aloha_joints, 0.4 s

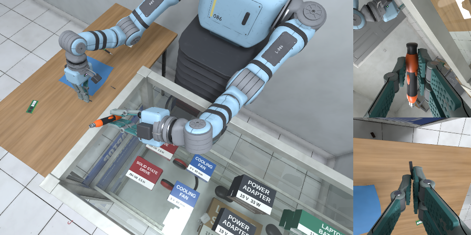R joints 42 25 77 25 -104 80, 523 -360 887, 28 4 -96, 96 9 28, 2. L joints 73 -12 38 58 -82 -15, 585 -103 1103, 15 -91 -39, 62 39 -68, 17. Torso joints 321. Camera 714 111 1600, -39 -15 -91, -51 86 8
[1.271, -0.213, 0.670, 1.006, -1.426, -0.259, 0.14, 0.741, 0.428, 1.339, 0.430, -1.816, 1.395, 0.02, 0.321]

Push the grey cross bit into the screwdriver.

[1.272, -0.213, 0.666, 1.006, -1.424, -0.260, 0.00, 0.896, 0.342, 1.479, 0.436, -1.878, 1.092, 0.00, 0.321]
